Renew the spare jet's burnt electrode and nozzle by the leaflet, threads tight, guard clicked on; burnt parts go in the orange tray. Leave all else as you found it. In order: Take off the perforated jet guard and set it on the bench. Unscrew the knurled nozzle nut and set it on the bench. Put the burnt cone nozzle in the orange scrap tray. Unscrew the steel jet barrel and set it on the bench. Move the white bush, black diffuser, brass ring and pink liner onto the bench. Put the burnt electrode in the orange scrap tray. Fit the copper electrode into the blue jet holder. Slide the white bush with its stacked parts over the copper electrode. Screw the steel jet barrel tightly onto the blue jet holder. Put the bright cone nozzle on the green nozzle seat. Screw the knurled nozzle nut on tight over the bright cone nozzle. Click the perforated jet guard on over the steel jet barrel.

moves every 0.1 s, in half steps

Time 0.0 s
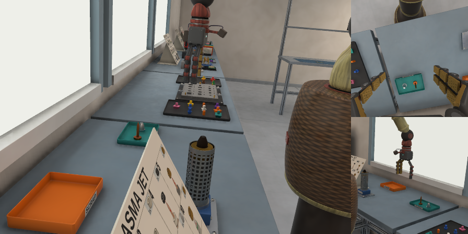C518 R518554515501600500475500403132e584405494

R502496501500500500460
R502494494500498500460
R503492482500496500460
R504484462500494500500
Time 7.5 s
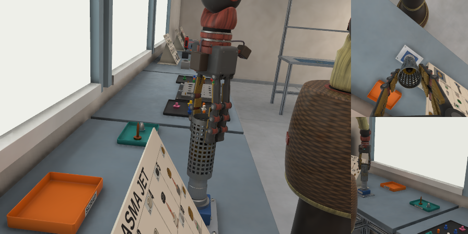C518 R518556407500600500556500417057e582410443

R502408501
R502412501
R502416501
R502432501
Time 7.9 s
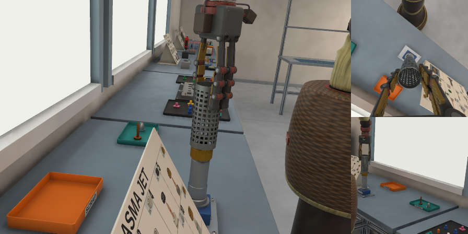C518 R518540407500600500556500417057e591403448

R502454501
R502474501
hold
hold
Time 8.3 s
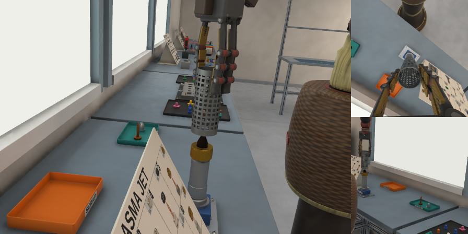C518 R518532407500600500556500417057e593401449

hold
hold
R508488509500506500500
R513482520500514500500
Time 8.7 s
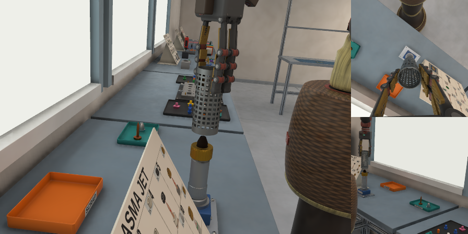C518 R519531408500600500553500415057e593401450

R524482541500528500500
R535492563500540500500
R546514581500552500500
R552538593500560500500
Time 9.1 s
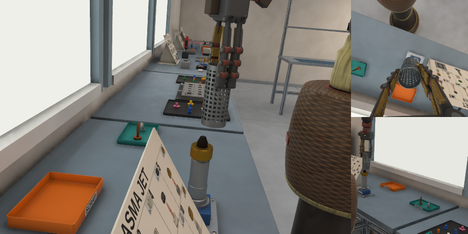C518 R525531419500600500529500404057e600397456

R554558597501568498500
R553570594501574498500
R550578589501578498500e479510517
R548584585500580500500e468516516
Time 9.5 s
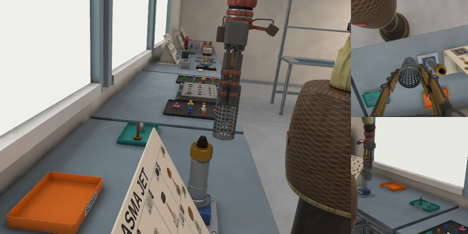C518 R536549441500600499469499405057e600397462

R544584580502580501500e459524514
R544584574503578500500e455530513
R538578565503574500500e447534510
R533574556500568500500
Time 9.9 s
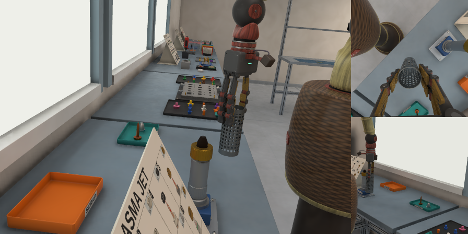C518 R544567456500600500423500437057e591403465

R526568545502560501500
R522564537502552501500
R516556528502542501500
R513548520500530500500
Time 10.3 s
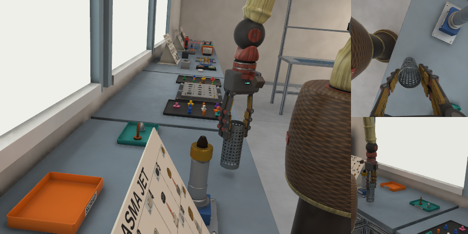C518 R548580463500600500405500468057e581410467

R507540511500516500500
R504532505
R502518501
R503508500
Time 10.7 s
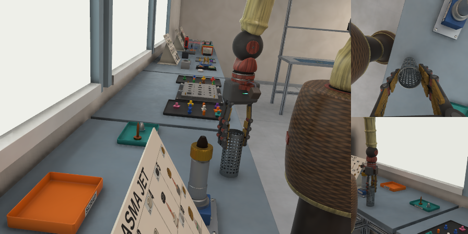C518 R549587464500600500404501472057e575416467

R503502500
hold
hold
hold
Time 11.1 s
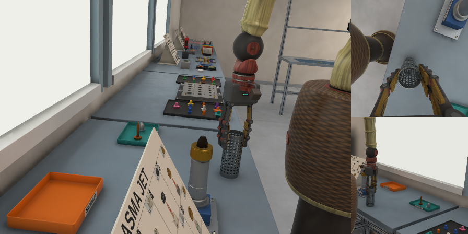C518 R549587464500600500404501472057e575417467

hold
R502498501499502502513
hold
hold
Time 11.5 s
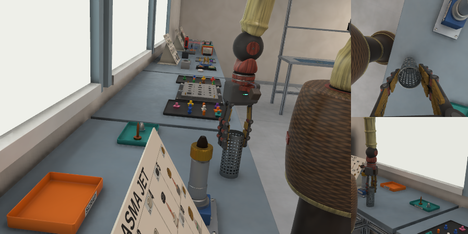C518 R549587464500600500404500473057e575417467

hold
hold
hold
hold
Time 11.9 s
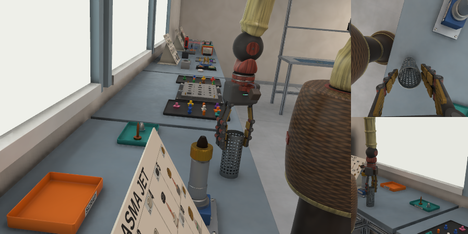C518 R549588464500600500404500473070e575417467

hold
R503492502
R503480502
R502460501
R503438502500502500500
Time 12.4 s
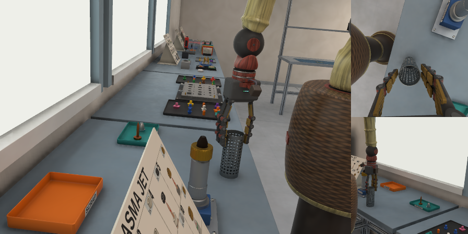C518 R549584464500600500404500473070e578414468

R501422496500508500500
R497416488500516500500
R483418467501522498500
R467422439500528497500
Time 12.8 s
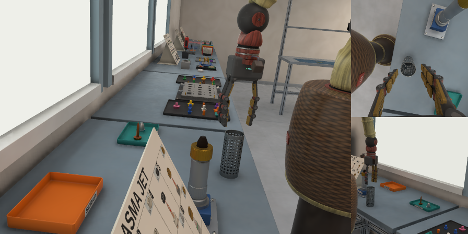C518 R547567461499600500401499483070e591403468

R453430410500534497500
R446440397498538499500
R443450390498540499500
R443456388498542499500
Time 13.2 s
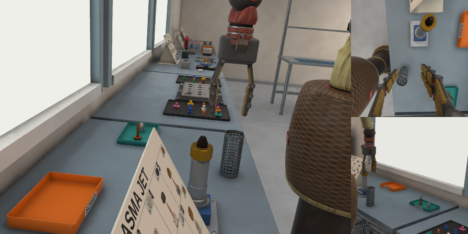C518 R536555440500600501400500509070e594400460

R441466386497544500500
R441476386497546500500
R448490394497546500500
R453508408497544500500
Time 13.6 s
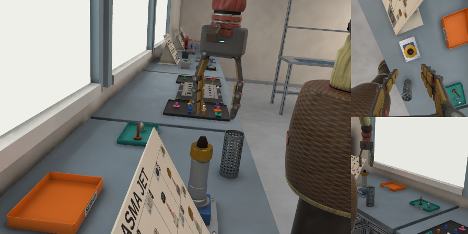C518 R523550416500600501409500541070e588404449

R469532436497540500500
R484556465499538502500
R496572489499534502500
R501580498498528503500
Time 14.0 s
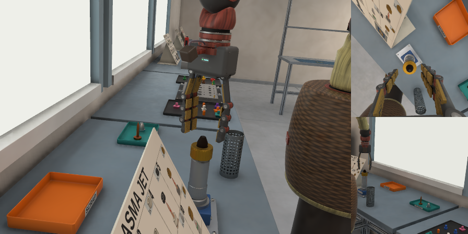C518 R518561407501600501424500565070e579413442

R503576502496522502500
R503566502499514502500
R503548502499508502500
R503528502
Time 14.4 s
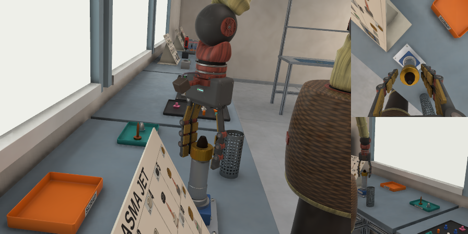C518 R518575407501600501432500573070e573421438

R503512502
hold
hold
R503498502
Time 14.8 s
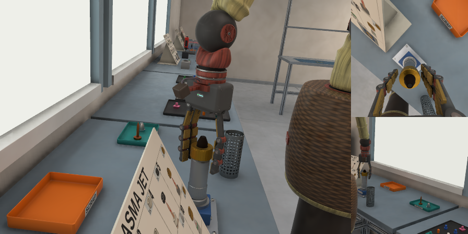C518 R518577407500600500432500573070e572422438

hold
hold
R502496501
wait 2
R503496502500500500460
R503496502500500500460
R502496501500500500460
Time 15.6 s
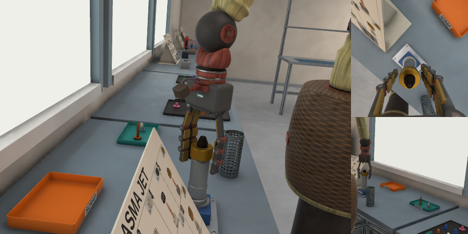C518 R518577407500600500432500573070e572422438

hold
hold
R504496501500500500460
R504496501500500500460
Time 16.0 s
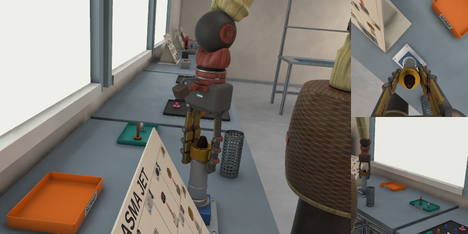C518 R518577407500600500432500573047e572422438

R503496502500500500460
R503496502500500500490
R503496502500500500490
R502494501500500500490
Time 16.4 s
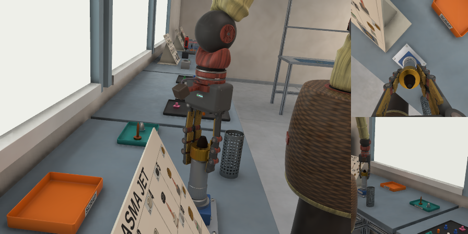C518 R518577407500600500432500573046e572422438

R500488500
R500482500
R498478499
R498476499
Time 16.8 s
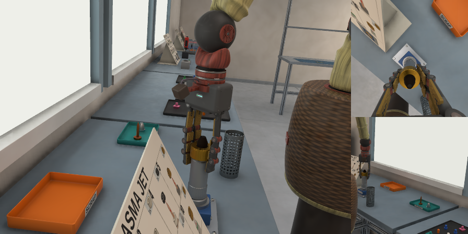C518 R518577407501600501432500573046e572422438

R497474498
hold
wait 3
R497472498
R498472499499492502500
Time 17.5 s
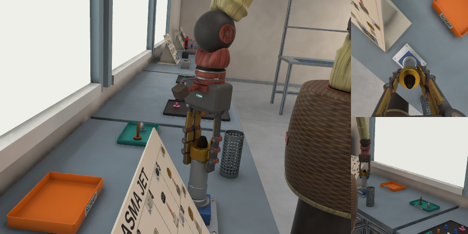C518 R518577407501600501432500573046e572422438

R498472499499452502500
R498474499499414502500
R500482500499432502500
R503490500499476502500
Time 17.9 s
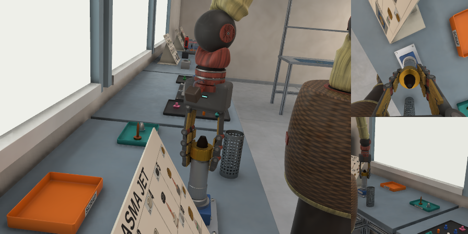C518 R518577407501600501409500540047e572422438

R504492501499514502500
R504492501499538502500
R504492501499550502500
R503492502500548500500
